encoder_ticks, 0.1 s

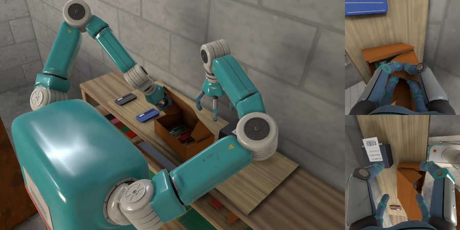R joints 113 47 -66 90 -75 102 118, 470 -114 264, 17 0 -99, -66 74 -11, 91, tips 0 -53 124, 51 0 124, 0 51 124, -51 0 123. L joints 142 53 -124 129 -105 46 149, 459 132 143, 59 -8 -80, 64 66 40, 3, tips 0 7 122, 7 0 123, 0 -9 123, -9 0 122. Torso joints 330. Base. Camera -191 -643 853, 53 60 -60, 76 -65 3
3330,2588,1294,3071,1198,3213,3388,91,0,-53,124,51,0,124,0,51,124,-51,0,123,3669,2647,637,3519,852,2569,3743,3,0,7,122,7,0,123,0,-9,123,-9,0,122,330,0,0,2048

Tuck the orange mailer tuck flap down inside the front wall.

3360,2488,1280,2958,1192,3218,3386,100,0,-56,123,57,0,123,0,57,124,-57,0,123,3664,2648,635,3516,863,2561,3728,0,2,-3,116,-7,3,114,6,5,114,3,3,115,330,0,0,2048
